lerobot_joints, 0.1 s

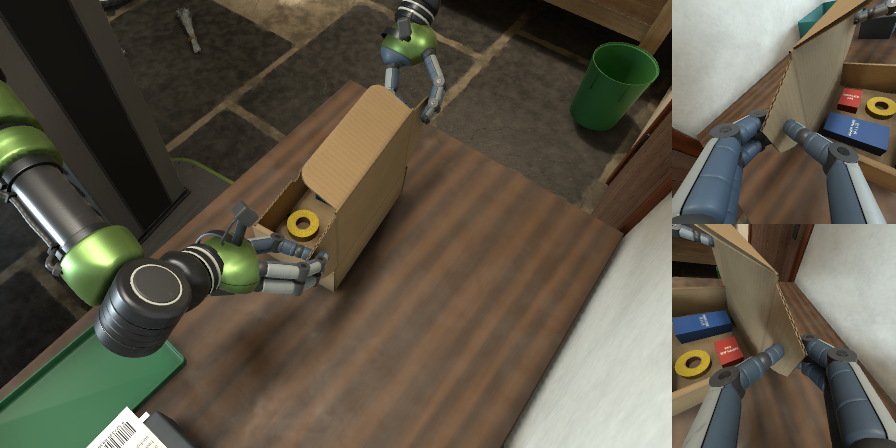R joints 13 17 62 52 -98 -18, 622 -143 168, 59 67 -45, 81 -47 35, 0, tips 0 -8 144, 12 9 146, -12 8 146. L joints 16 19 60 51 -100 -20, 622 166 169, 59 -67 -45, -81 -47 -35, 0, tips 0 7 144, 12 -9 146, -12 -8 146. Torso joints 783. Base. Camera 799 -376 745, -27 44 -86, 85 53 1
{"right_j1.pos": 12.8, "right_j2.pos": 17.4, "right_j3.pos": 61.6, "right_j4.pos": 51.9, "right_j5.pos": -97.8, "right_j6.pos": -18.2, "right_grip.pos": 0, "right_thumb_x.pos": 0.0, "right_thumb_y.pos": -7.9, "right_thumb_z.pos": 144.3, "right_index_x.pos": 11.5, "right_index_y.pos": 8.6, "right_index_z.pos": 146.1, "right_middle_x.pos": -11.5, "right_middle_y.pos": 7.6, "right_middle_z.pos": 146.1, "left_j1.pos": 15.5, "left_j2.pos": 18.6, "left_j3.pos": 59.9, "left_j4.pos": 51.2, "left_j5.pos": -99.6, "left_j6.pos": -20.4, "left_grip.pos": 0, "left_thumb_x.pos": 0.0, "left_thumb_y.pos": 7.5, "left_thumb_z.pos": 144.0, "left_index_x.pos": 11.5, "left_index_y.pos": -9.0, "left_index_z.pos": 146.0, "left_middle_x.pos": -11.5, "left_middle_y.pos": -8.4, "left_middle_z.pos": 145.7, "t1.pos": 782.6, "forward.pos": 0.0, "left.pos": 0.0, "turn_left.pos": 0.0}

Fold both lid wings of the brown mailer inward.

{"right_j1.pos": 12.7, "right_j2.pos": 16.2, "right_j3.pos": 63.2, "right_j4.pos": 52.7, "right_j5.pos": -97.1, "right_j6.pos": -16.1, "right_grip.pos": 0, "right_thumb_x.pos": 0.0, "right_thumb_y.pos": 11.0, "right_thumb_z.pos": 133.8, "right_index_x.pos": 11.5, "right_index_y.pos": -6.7, "right_index_z.pos": 138.4, "right_middle_x.pos": -11.5, "right_middle_y.pos": -7.6, "right_middle_z.pos": 138.4, "left_j1.pos": 15.5, "left_j2.pos": 17.3, "left_j3.pos": 61.7, "left_j4.pos": 51.9, "left_j5.pos": -99.0, "left_j6.pos": -18.2, "left_grip.pos": 0, "left_thumb_x.pos": 0.0, "left_thumb_y.pos": -10.5, "left_thumb_z.pos": 135.0, "left_index_x.pos": 11.5, "left_index_y.pos": 5.8, "left_index_z.pos": 139.0, "left_middle_x.pos": -11.5, "left_middle_y.pos": 5.3, "left_middle_z.pos": 139.6, "t1.pos": 782.7, "forward.pos": 0.1, "left.pos": 0.1, "turn_left.pos": 0.0}
